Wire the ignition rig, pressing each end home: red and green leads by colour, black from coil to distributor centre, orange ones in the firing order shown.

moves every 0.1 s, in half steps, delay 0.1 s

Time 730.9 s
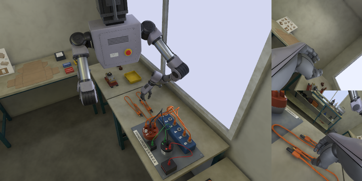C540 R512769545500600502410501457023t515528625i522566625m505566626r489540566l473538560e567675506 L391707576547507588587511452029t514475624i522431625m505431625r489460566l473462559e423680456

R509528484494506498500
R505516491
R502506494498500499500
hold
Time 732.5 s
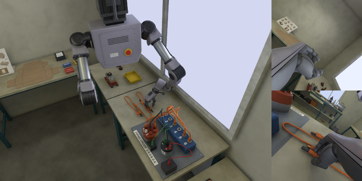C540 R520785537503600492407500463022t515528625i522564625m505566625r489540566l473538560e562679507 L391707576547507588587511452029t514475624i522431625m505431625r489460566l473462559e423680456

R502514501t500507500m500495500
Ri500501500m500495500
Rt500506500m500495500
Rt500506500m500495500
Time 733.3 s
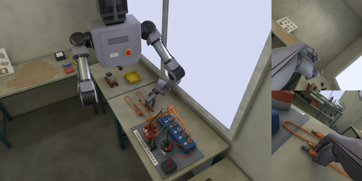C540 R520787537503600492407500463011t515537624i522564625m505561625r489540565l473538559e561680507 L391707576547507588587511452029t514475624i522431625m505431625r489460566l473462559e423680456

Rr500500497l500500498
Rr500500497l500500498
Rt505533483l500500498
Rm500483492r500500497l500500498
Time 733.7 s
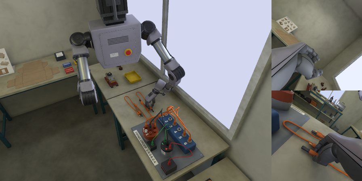C540 R520787537504600492407500463009t515538624i522563625m505560625r489540562l473538556e561680507 L391707576547507588587511452029t514475624i522431625m505431625r489460566l473462559e423680456

hold
Rr500501497l500501498
R503502500
R502494501
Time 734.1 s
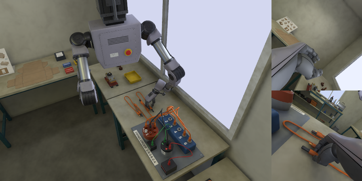C540 R520787537504600492407500463009t515538624i522564626m505561625r488541558l473538553e561680507 L391707576547507588587511452029t514475624i522431625m505431625r489460566l473462559e423680456

R500484500500500500500r500501498l500501498
R498468499
R500462497 L498502499498500499500
R501470498503496503500 L495512493494494492500
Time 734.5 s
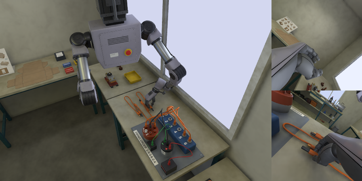C540 R520783537504600492407500463009t515538624i522564626m505561625r488542556l472539551e563678506 L391707576547507588587511452029t514475624i522431625m505431625r489460566l473462559e423680456

R503482500505492507500 L492524488490490484500
R503488500506488508500 L490538481485486477500
R501488498508486509500 L490546478480484475500
R501488498509484511500 L490548478478484473500
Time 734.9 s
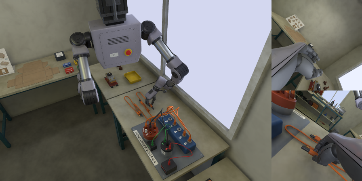C540 R520779537500600496410498457009t515538624i522564626m505561625r488542556l472540551e567675506 L389713573542509590591497458029t514475624i522431625m505431625r489460566l473462559e426679456

R503486497510484513500 L491552477475484474500
R501482498510482513500 L494556476472484474500
R501480498510482513500 L497556476471486475500
R501480498510482513500 L500558476471488475500
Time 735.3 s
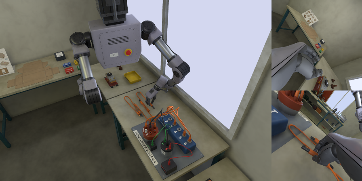C540 R520775537491600502416494446009t515538624i522564626m505561625r488542556l472540551e569673506 L387724569534518592592473471029t514475624i522431625m505431625r489460566l473462559e430676455

R500478497511482515500 L504558474471490475500
R496476499511482515500 L506558471471490475500
R493474502508480515500 L509554471471488475500
R489472507508480515500 L512550471474488475500
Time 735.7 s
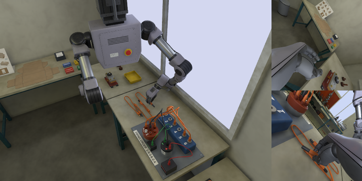C540 R520771537481598507424490436009t515538624i522564626m505561625r488542556l472540551e571670506 L387736563532530590587453485029t514475624i522431625m505431625r489460566l473462559e432675454

R487470510508482515500 L516546472477488472500
R484470510508484515500 L522542471479488469500
R482472511507486514500 L525534474482488466500
R481472510507486514500 L528530474485490466500
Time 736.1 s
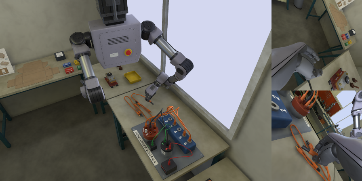C540 R516765539470595509434486426009t515538624i522564626m505561625r488542556l472540551e574668507 L391746557531537588576435501029t514475624i522431625m505431625r489460566l473462559e435674455

R481472510505486512500 L529528472485490466500
R482470508505488512500 L533526473486492464500
R484472510505488512500 L536524476489492464500
R481470507505488512500 L539522476489494464500
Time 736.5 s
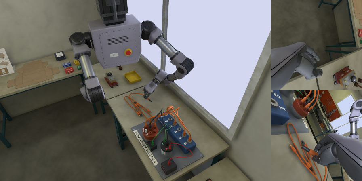C540 R512759541461591510443484420009t515538624i522564626m505561625r488542556l472540551e575668508 L398751552534537586557419513029t514475624i522431625m505431625r489460566l473462559e435673454

R482470508504488511500 L539520476489494464500
R482470508502488513500 L538518477489496464500
R482472508502488513500 L541518474487496463500
R482472508505488512500 L541516474487496463500
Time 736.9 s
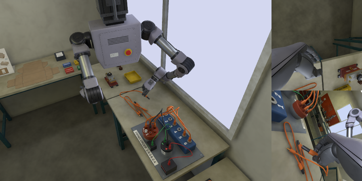C540 R508752542452588508451482415009t515538624i522564626m505561625r488542556l472540551e576668510 L406755547539534585533408522029t514475624i522431625m505431625r489460566l473462559e433672452

R484472507505490512500 L543516474489496461500
R484472507504490511500 L543514474490498462500
R484472507504490511500 L542512473489498464500
R484470507504490511500 L541510474489498464500
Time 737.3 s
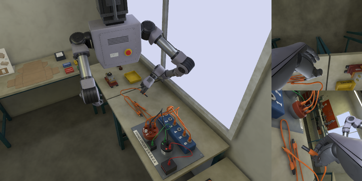C540 R504746544445583507460481411009t515538624i522564626m505561625r488542556l472540551e577668511 L415758542545530584507405530029t514475624i522431625m505431625r489460566l473462559e429671450

R485470505505490512500 L543510474487498463500
R484472507505490512500 L542508473487498463500
R486472507505490512500 L543506471487496463500
R484472507504490511500 L542506470487496463500
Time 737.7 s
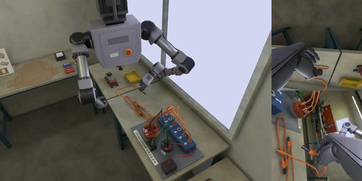C540 R501741545439579506467481408009t515538624i522564626m505561625r488542556l472540551e577668512 L423760537550525583485408537029t514475624i522431625m505431625r489460566l473462559e424671449

R485472505504490511500 L542506470487498463500
R485472505505490512500 L542504470487498463500
R488472505505490512500 L542502470486496464500
R488472505504490511500 L542502470486496464500
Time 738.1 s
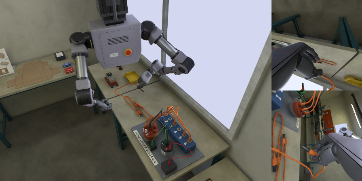C540 R498734546432573503476482405009t515538624i522564626m505561625r488542556l472540551e577669514 L433760530553518583458421544029t514475624i522431625m505431625r489460566l473462559e420671448

R485472505504490511500 L539502470486496464500
R485472505505490512500 L536500470487496463500
R486470504505490512500 L539500470487496463500
R486472504505492512500 L535500472487496463500
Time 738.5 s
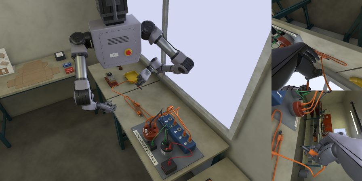C540 R495728547426567500484483403009t515538624i522564626m505561625r488542556l472540551e577671515 L442760524554512583438439549029t514475624i522431625m505431625r489460566l473462559e418672448

R486472507505492512500 L535500475487496463500
R488472505505490512500 L528500477486494464500
R488468505505490512500 L528500479486494464500
R486468504505490512500 L523500483489494464500
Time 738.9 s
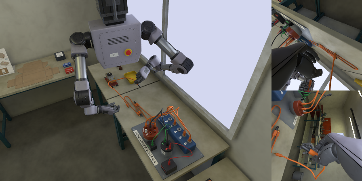C540 R492722548421561498492486401009t515538624i522564626m505561625r488542556l472540551e577672516 L448760519553506585423461551029t514475624i522431625m505431625r489460566l473462559e417674450

R485468505507490514500 L519500487490492462500
R486468504507490514500 L512502492490492462500
R486468504507492514500 L509502492489492464500
R489470504507492514500 L507502495490492465500
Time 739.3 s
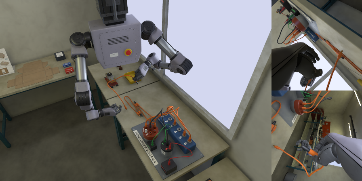C540 R489715548416554495500490400009t515538624i522564626m505561625r488542556l472540551e576674518 L452760517549499587413487548029t514475624i522431625m505431625r489460566l473462559e415679454

R489470504507492514500 L504502495490492468500
R489472504505492512500 L503502500492492469500
R490474502505492512500 L503502500492492472500
R492478503505494510500 L500502500494492476500
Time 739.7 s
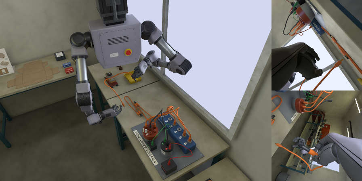C540 R486709549412547492506495400009t515538624i522564626m505561625r488542556l472540551e575676519 L452760516542495590410510543029t514475624i522431625m505431625r489460566l473462559e414684459

R493480502505494510500 L501500498494492479500
R493484502503494508500 L500500500494494482500
R494486500502496507500 L500500500495494485500
R496488502502496504500 L500500500496496486500
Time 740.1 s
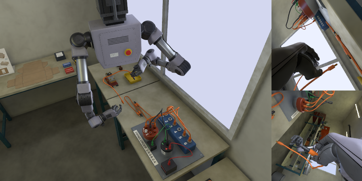C540 R485705549410541490510498401009t515538624i522564626m505561625r488542556l472540551e573677520 L452760516537493593411525537029t514475624i522431625m505431625r489460566l473462559e414688463

R499490502502498504500 L501500498498496490500
L500500500500498494500
hold
L500500500
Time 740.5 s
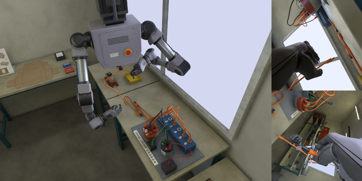C540 R484703550409540489512500401009t515538624i522564626m505561625r488542556l472540551e573678520 L452760516534492594411531535029t514475624i522431625m505431625r489460566l473462559e414689465

hold
hold
hold
hold
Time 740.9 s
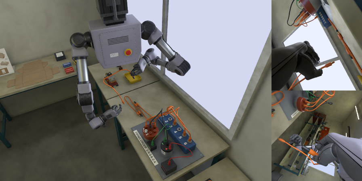C540 R484703550409540489511500401009t515538624i522564626m505561625r488542556l472540551e573678520 L452760516534492594411531535029t514475624i522431625m505431625r489460566l473462559e414689466

hold
hold
hold
hold
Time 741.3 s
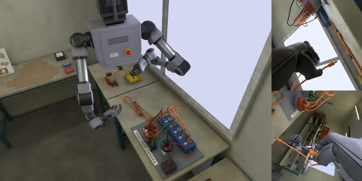C540 R484703550409540489511500401009t515538624i522564626m505561625r488542556l472540551e573678520 L452760516534492594411531535029t514475624i522431625m505431625r489460566l473462559e414689466

hold
hold
hold
hold
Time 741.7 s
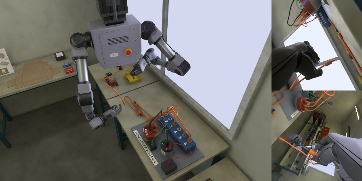C540 R484703550409540489511500401009t515538624i522564626m505561625r488542556l472540551e573678520 L452760516534492594411531535029t514475624i522431625m505431625r489460566l473462559e414689465

hold
hold
hold
hold
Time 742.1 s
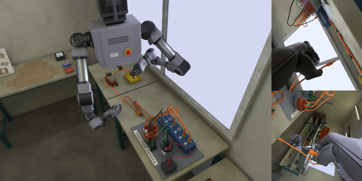C540 R484703550409540489511500401009t515538624i522564626m505561625r488542556l472540551e573678520 L452760516534492594411531535029t514475624i522431625m505431625r489460566l473462559e414689466

hold
hold
hold
hold
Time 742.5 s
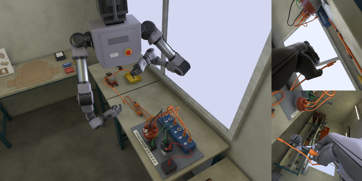C540 R484703550409540489511500401009t515538624i522564626m505561625r488542556l472540551e573678520 L452760516534492594411531535029t514475624i522431625m505431625r489460566l473462559e414689466

hold
hold
hold
hold
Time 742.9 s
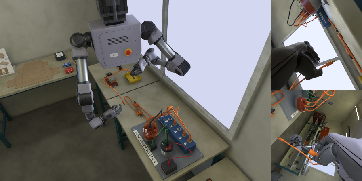C540 R484703550409540489511500401009t515538624i522564626m505561625r488542556l472540551e573678520 L452760516534492594411531535029t514475624i522431625m505431625r489460566l473462559e414689466

hold
hold
hold
hold
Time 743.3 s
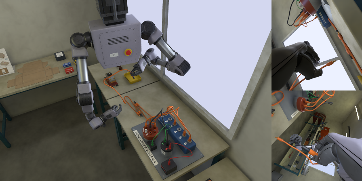C540 R484703550409540489511500401009t515538624i522564626m505561625r488542556l472540551e573678520 L452760516534492594411531535029t514475624i522431625m505431625r489460566l473462559e414689466

hold
hold
hold
hold
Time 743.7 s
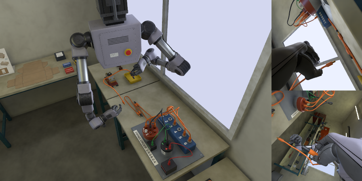C540 R484703550409540489511500401009t515538624i522564626m505561625r488542556l472540551e573678520 L452760516534492594411531535029t514475624i522431625m505431625r489460566l473462559e414689466

hold
hold
hold
hold
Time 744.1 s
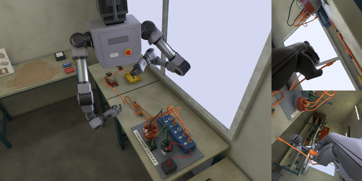C540 R484703550409540489511500401009t515538624i522564626m505561625r488542556l472540551e573678520 L452760516534492594411531535029t514475624i522431625m505431625r489460566l473462559e414689466

hold
hold
hold
hold
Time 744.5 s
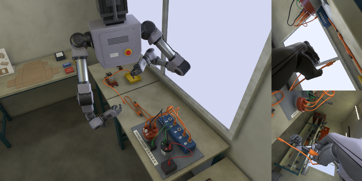C540 R484703550409540489511500401009t515538624i522564626m505561625r488542556l472540551e573678520 L452760516534492594411531535029t514475624i522431625m505431625r489460566l473462559e414689466

hold
hold
hold
hold
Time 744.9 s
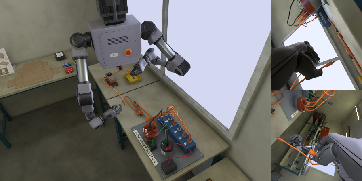C540 R484703550409540489511500401009t515538624i522564626m505561625r488542556l472540551e573678520 L452760516534492594411531535029t514475624i522431625m505431625r489460566l473462559e414689466

hold
hold
hold
hold
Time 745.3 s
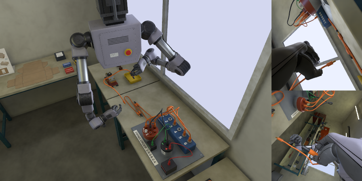C540 R484703550409540489511500401009t515538624i522564626m505561625r488542556l472540551e573678520 L452760516534492594411531535029t514475624i522431625m505431625r489460566l473462559e414689466

hold
hold
hold
hold
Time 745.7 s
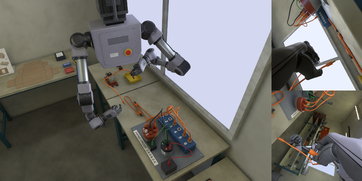C540 R484703550409540489511500401009t515538624i522564626m505561625r488542556l472540551e573678520 L452760516534492594411531535029t514475624i522431625m505431625r489460566l473462559e414689466

hold
hold
hold
hold
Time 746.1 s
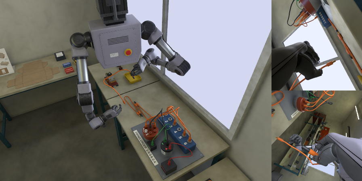C540 R484703550409540489511500401009t515538624i522564626m505561625r488542556l472540551e573678520 L452760516534492594411531535029t514475624i522431625m505431625r489460566l473462559e414689466

hold
hold
hold
hold
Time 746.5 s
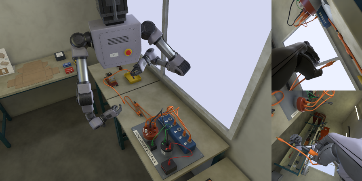C540 R484703550409540489511500401009t515538624i522564626m505561625r488542556l472540551e573678520 L452760516534492594411531535029t514475624i522431625m505431625r489460566l473462559e414689466

hold
hold
hold
hold
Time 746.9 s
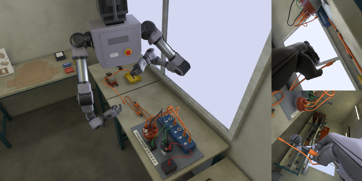C540 R484703550409540489511500401009t515538624i522564626m505561625r488542556l472540551e573678520 L452760516534492594411531535029t514475624i522431625m505431625r489460566l473462559e414689466

hold
hold
hold
hold
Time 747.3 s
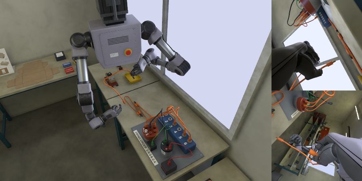C540 R484703550409540489511500401009t515538624i522564626m505561625r488542556l472540551e573678520 L452760516534492594411531535029t514475624i522431625m505431625r489460566l473462559e414689466

hold
hold
hold
hold
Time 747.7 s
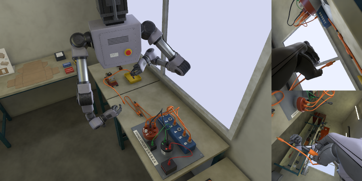C540 R484703550409540489511500401009t515538624i522564626m505561625r488542556l472540551e573678520 L452760516534492594411531535029t514475624i522431625m505431625r489460566l473462559e414689466

hold
hold
hold
hold
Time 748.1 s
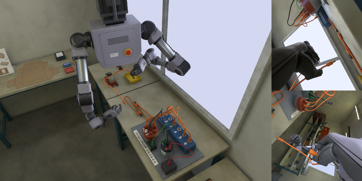C540 R484703550409540489511500401009t515538624i522564626m505561625r488542556l472540551e573678520 L452760516534492594411531535029t514475624i522431625m505431625r489460566l473462559e414689466

hold
hold
hold
hold
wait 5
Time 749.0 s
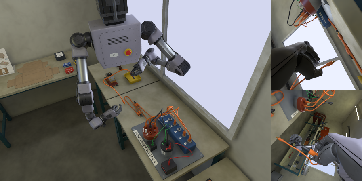C540 R484703550409540489511500401009t515538624i522564626m505561625r488542556l472540551e573678520 L452760516534492594411531535029t514475624i522431625m505431625r489460566l473462559e414689466

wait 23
L512504513499500504500
L526510528499498507500
L539512541498498509500
L538512545498498509500
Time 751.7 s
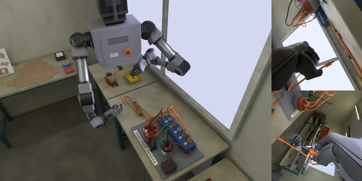C540 R484703550409540489511500401009t515538624i522564626m505561625r488542556l472540551e573678520 L454761518534493594411529534029t514475624i522431625m505431625r489460566l473462559e416689466

L530506544
L521500539499498504500
L514498530
R498500499 L510496522
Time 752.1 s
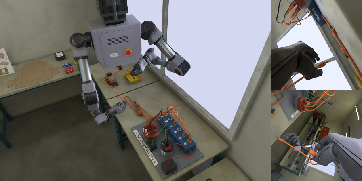C540 R484703550409540489511500401009t515538624i522564626m505561625r488542556l472540551e573678520 L461763527533495594409525533029t514475624i522431625m505431625r489460566l473462559e422690468

L504498511
hold
L500500500
Lt501497500i500502500m500504500
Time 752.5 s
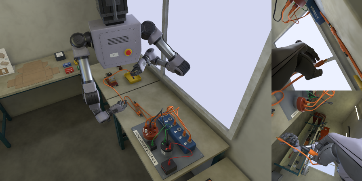C540 R484703549409540489511500401009t515538624i522564626m505561625r488542556l472540551e573678520 L462762530533496594409525533029t514475624i522431625m505431625r489460566l473462559e423690468

Lt501495500i500504500m500505500
Lm500505500
Lt500496500i500504500m500505500
Lt500497500i500504500m500505500
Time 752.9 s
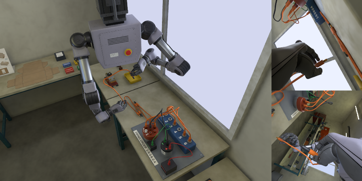C540 R484703549409540489511500401009t515538624i522564626m505561625r488542556l472540551e573678520 L462762530533496594409525533021t515471624i522434625m505436625r489460566l473462559e423690469

Lt500497500i500504500m500505500
Lt500497500i500504500m500506500
Lt500497500i500504500m500506500
Lt500501500i500504500m500501499
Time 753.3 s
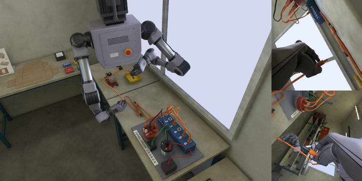C540 R484703549409540489511500401009t515538624i522564626m505561625r488542556l472540551e573678520 L462762530533496594409525533012t515467624i522439625m505442626r489460566l473462559e423690469

Li500505500m500500499
Lt500491498i500502499m500505498r500500499
Lt502481494i500505497m500510496r500500497l500500497
hold
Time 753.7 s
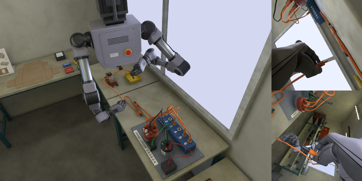C540 R484703549409540489511500401009t515538624i522564626m505561625r488542556l472540551e573678520 L462762530533496594409525533011t515468624i521442625m505444625r489460566l473462559e423690469

Li499507498r500500497
Lr500500497l500500498
Ll500500498
Lr500500497l500500498
